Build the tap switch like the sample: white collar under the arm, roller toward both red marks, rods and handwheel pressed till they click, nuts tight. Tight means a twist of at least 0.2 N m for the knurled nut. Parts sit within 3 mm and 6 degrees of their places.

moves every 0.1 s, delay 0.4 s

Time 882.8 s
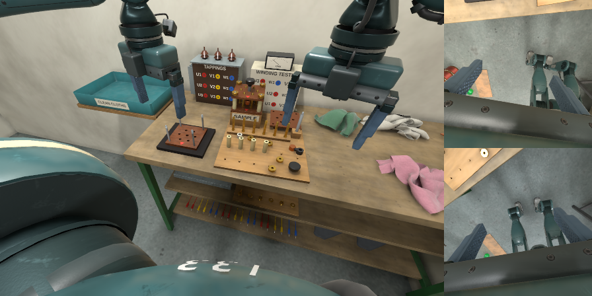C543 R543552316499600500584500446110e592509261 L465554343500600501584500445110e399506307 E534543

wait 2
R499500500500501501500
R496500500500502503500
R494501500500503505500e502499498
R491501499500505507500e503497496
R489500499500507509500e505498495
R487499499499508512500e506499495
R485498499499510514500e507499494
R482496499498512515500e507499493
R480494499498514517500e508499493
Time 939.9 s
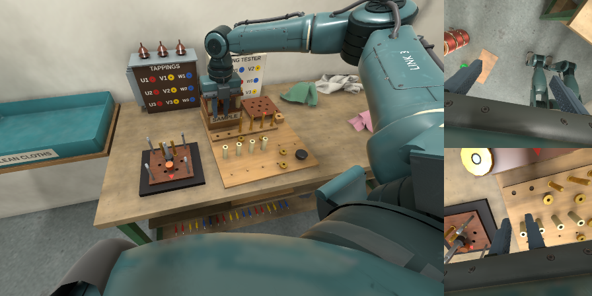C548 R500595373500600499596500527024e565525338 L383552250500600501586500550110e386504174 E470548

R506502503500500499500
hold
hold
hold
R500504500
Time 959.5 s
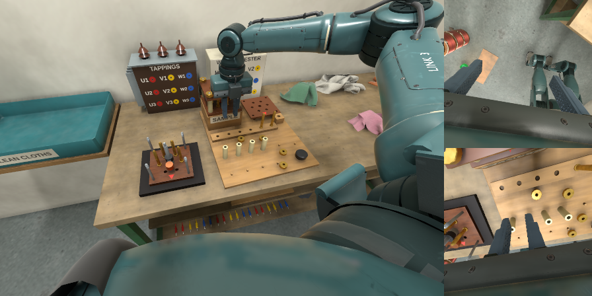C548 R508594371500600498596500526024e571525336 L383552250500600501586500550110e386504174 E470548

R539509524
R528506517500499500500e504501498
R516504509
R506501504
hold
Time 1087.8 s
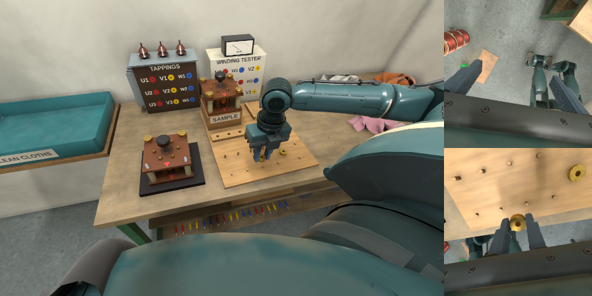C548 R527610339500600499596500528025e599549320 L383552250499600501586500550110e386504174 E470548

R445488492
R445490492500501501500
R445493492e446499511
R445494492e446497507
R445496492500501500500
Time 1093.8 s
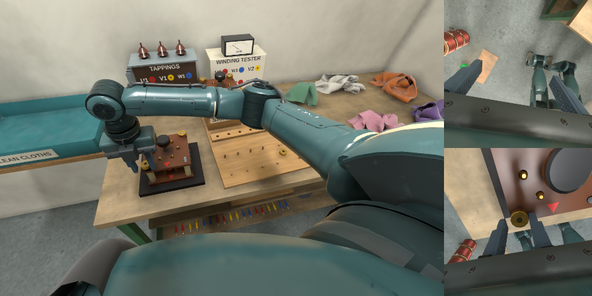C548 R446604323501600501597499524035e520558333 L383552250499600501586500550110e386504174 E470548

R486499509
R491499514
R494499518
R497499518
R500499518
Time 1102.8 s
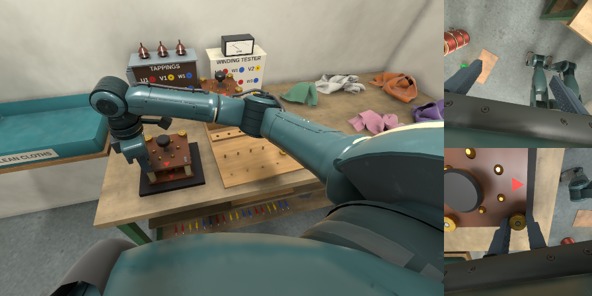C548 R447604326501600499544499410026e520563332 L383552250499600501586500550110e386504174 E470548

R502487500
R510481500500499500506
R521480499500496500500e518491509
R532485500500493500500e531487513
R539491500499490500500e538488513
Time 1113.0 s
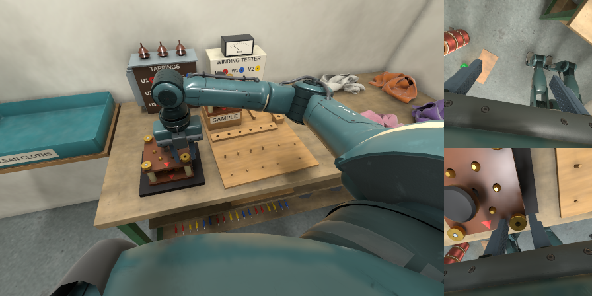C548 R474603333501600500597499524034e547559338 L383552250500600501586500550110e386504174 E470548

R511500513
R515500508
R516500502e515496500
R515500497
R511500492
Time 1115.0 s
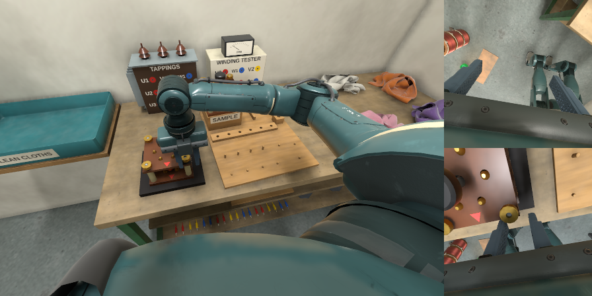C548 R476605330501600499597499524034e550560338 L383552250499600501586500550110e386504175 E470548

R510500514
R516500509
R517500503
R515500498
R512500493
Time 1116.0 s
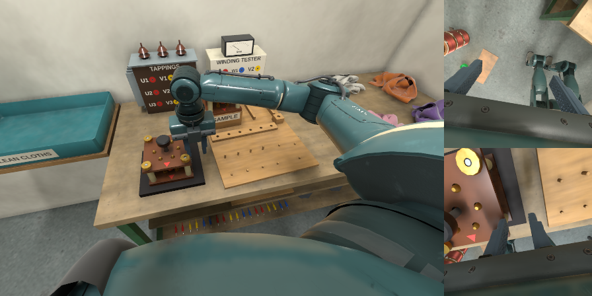C548 R481604339501600500597499523034e556558338 L383552250500600501586500550110e386504174 E470548

R490500486
R484500491
R482500498
R484500503
R487500510
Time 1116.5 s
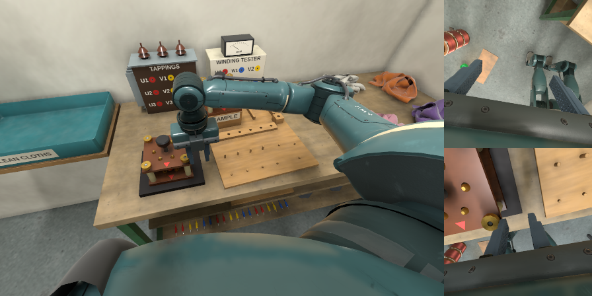C548 R483604331502600500597498523033e557558338 L383552250499600501586500550110e385504174 E470548

R490500516
R494500519
R497500518
R501499517
R505499516
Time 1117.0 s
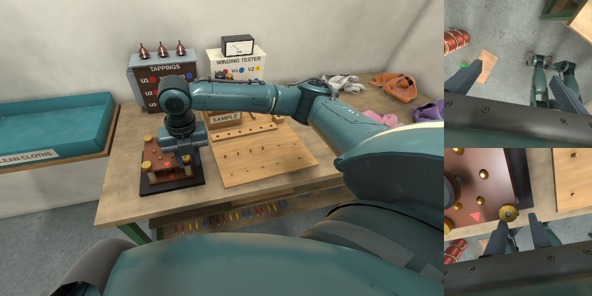C548 R476604329501600499597499524034e550559339 L383552250499600501586500550110e386504175 E470548

R510500514
R515500510
R517500503
R515500498
R513500493
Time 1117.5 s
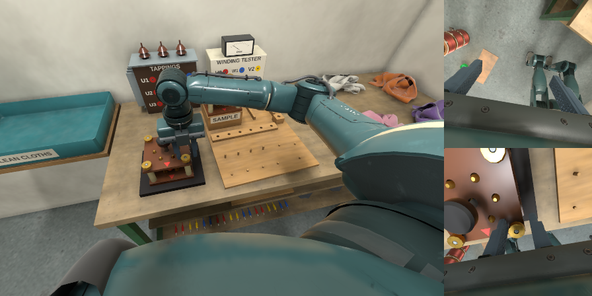C548 R474604337500600499597500524035e549558339 L383552250500600501586500550110e386504174 E470548

R509500487
R505500484499499500500
R502500484
R500500484
R496500484
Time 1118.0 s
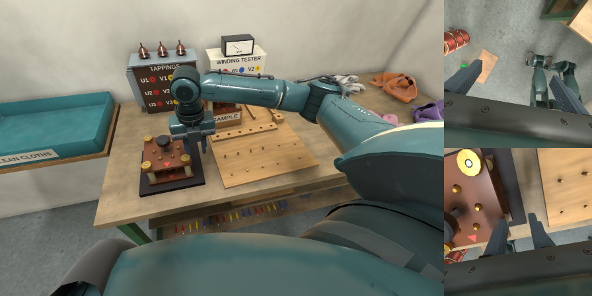C548 R481604339501600500597499523033e556558338 L383552250500600501586500550110e386504174 E470548

R493500485
R493500487
R492500490
R489500494e488498502
R484500500
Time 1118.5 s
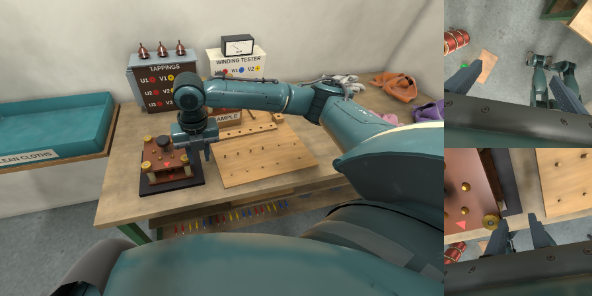C548 R483604332501600500597499523033e557559338 L383552250499600501586500550110e386504174 E470548

R481499507
R484500512
R491500515
R497500513
hold
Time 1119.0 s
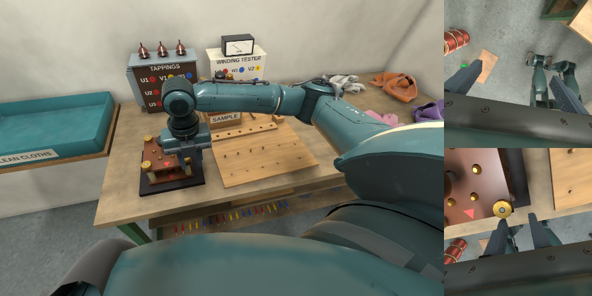C548 R478604327501600499597499524034e551559338 L383552250500600501586500550110e386504174 E470548

R500500502
hold
hold
hold
R499499499500496499500
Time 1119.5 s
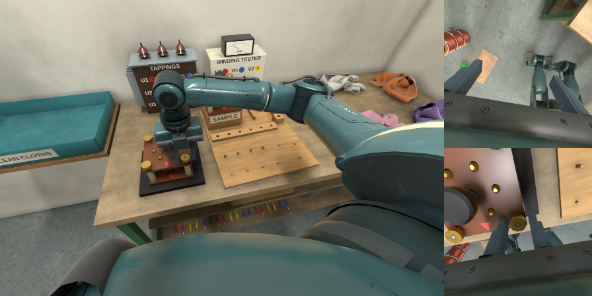C548 R473604333501600499597499524034e547558339 L383552250499600501586500550110e386504174 E470548

R499499500500477499500
R499499500500456500500
R500500500499445501500
R500500500499442500500
R500500500500442500500e501491502
R500500500500442500500
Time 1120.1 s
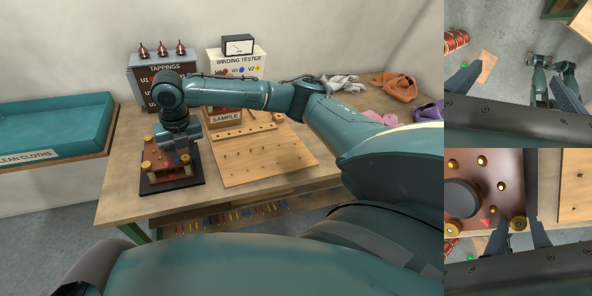C548 R473604333502600499590499544034e547558339 L383552250500600501586500550110e386504174 E470548

R501500500500442500500
R500500500499446500500
R500500500499466500500
R500500500500487500500
hold
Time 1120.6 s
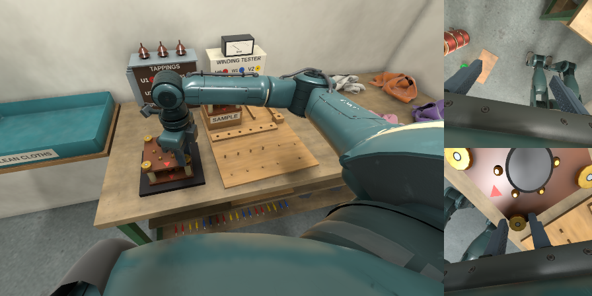C548 R473604333501600499508501600034e547555340 L383552250499600501586500550110e386504174 E470548

hold
R500500500500500500484
hold
hold
hold
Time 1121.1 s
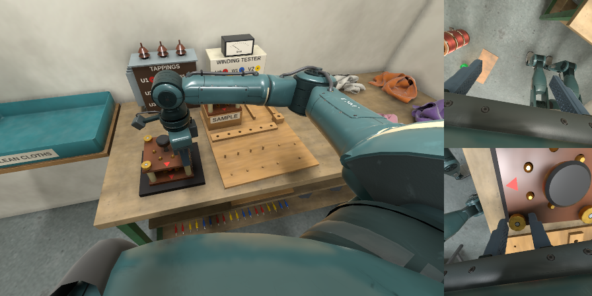C548 R473604333501600499467501594034e547554340 L383552250500600501586500550110e386504174 E470548

R500500501500504500500
R500500501500521500492
R500500501501540500500
R499500501501550500500e501501500
R499500501501552500500
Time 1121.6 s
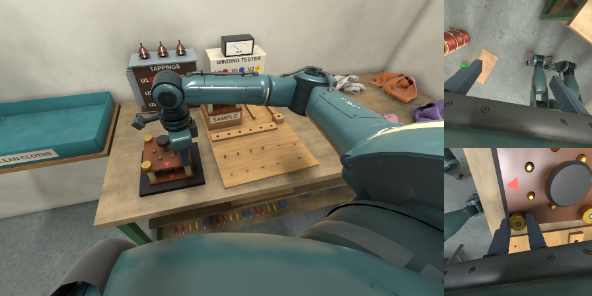C548 R473604333501600499467501594026e547554340 L383552250499600501586500550110e386504174 E470548

R500500501501553500500
R500500501501552500500
R500500501501552500500
R499500501501552500500
R499500501501552499500
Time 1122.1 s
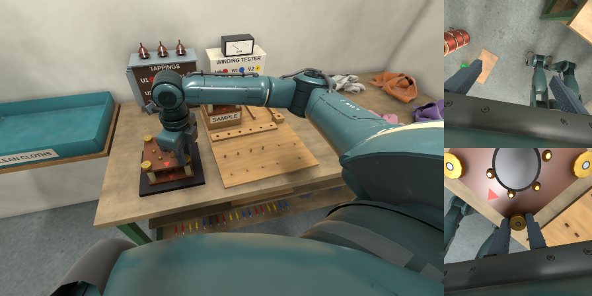C548 R473604333501600499541501591026e547555340 L383552250499600501586500550110e386504174 E470548

R499500500501552499500e498503499
R499500500501552500500
R499500500501553500500
R499500499500552500500
R499500499500548500500
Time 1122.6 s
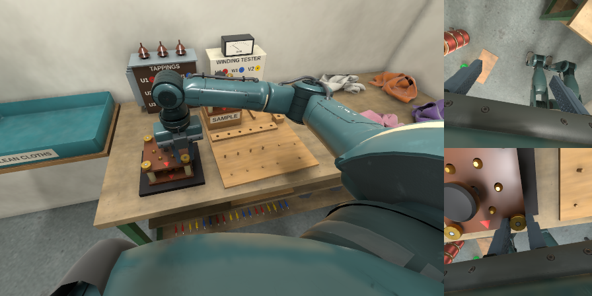C548 R473604333501600499598499521026e547559339 L383552250499600501586500550110e386504174 E470548

R499500500500532500500
R499500500500514500500
hold
R499500500500501501491
hold
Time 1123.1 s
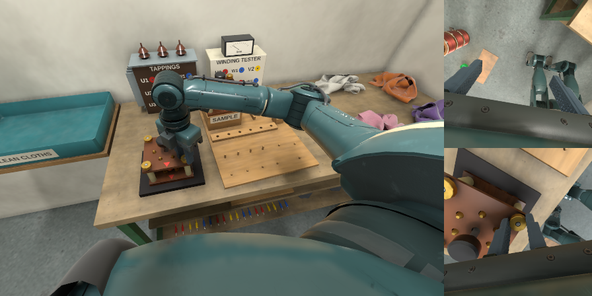C548 R473604333502600499579498438026e546562338 L383552250499600501586500550110e386504174 E470548

R499500501500505500500
R499500501501523500500e499500500
R499500500501540500500
R499500500501532500500
R499500501500514500500
R499500501
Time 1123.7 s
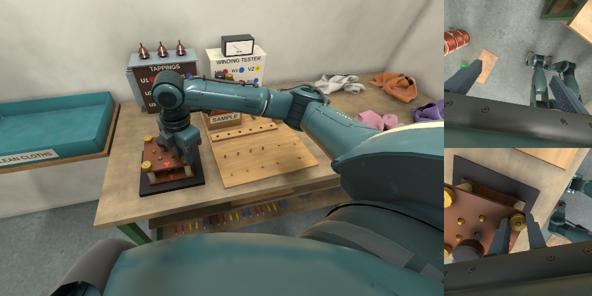C548 R473604333502600499574498432026e546563337 L383552250499600501586500550110e386504174 E470548

hold
R499500501500500501510
hold
R500500500500499500500
hold
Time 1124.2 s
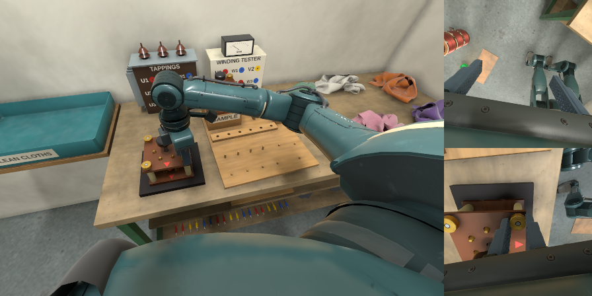C548 R473604333502600499542498409025e546564337 L383552250499600501586500550110e386504174 E470548

R500498500
R500492499
R502482497e501489504
R508469490e506474508
R513462484e509464509
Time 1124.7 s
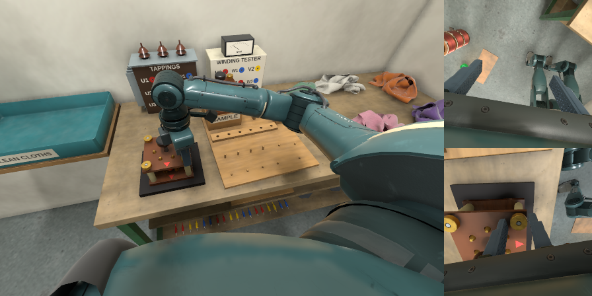C548 R473604333501600499543499410035e546564337 L383552250499600501586500550110e386504174 E470548

R512469484e509468507
R509482488e508478504
R507489491e506486502
R507489492e504488501
R506489491e504486501
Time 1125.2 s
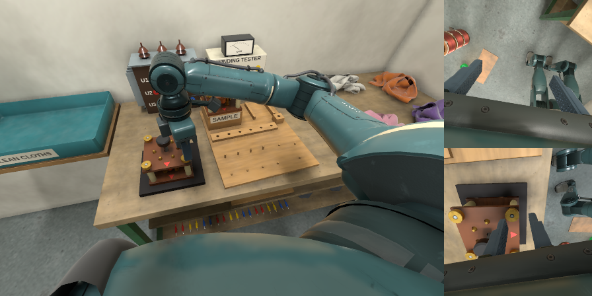C548 R476592329501600499543499410035e548554340 L383552250499600501586500550110e386504174 E470548

R505488491500499500500e507461502
R506488491e512435499
R508487491500501500500e512428493
R509487491e510445490
R506491495e506471493
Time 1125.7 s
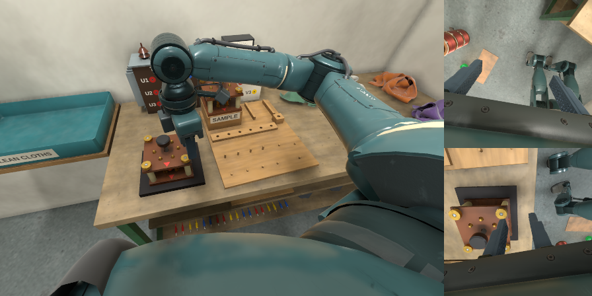C548 R480585324501600499543499410035e551546341 L383552250499600501586500550110e386504174 E470548

R502497498
hold
hold
hold
hold
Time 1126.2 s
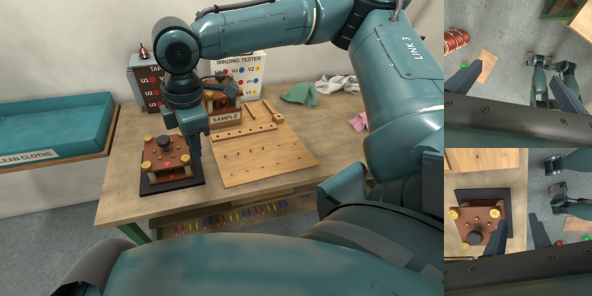C548 R484579320501600500543499410035e556518338 L383552250500600501586500550110e386504175 E470548

hold
hold
hold
hold
hold
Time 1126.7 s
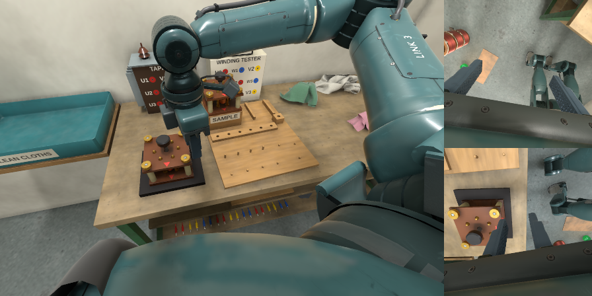C548 R484579320501600499543499410035e556518338 L383552250499600501586500550110e386504174 E470548

hold
hold
hold
hold
hold
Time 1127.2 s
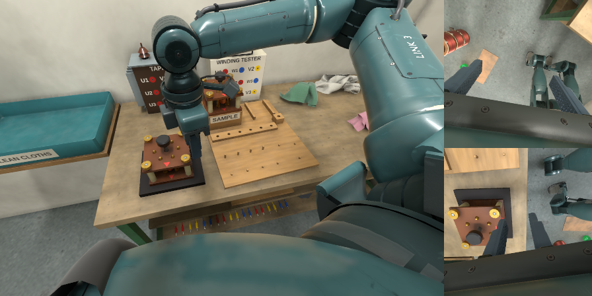C548 R484579320501600499543499410035e556518338 L383552250499600501586500550110e386504174 E470548

done
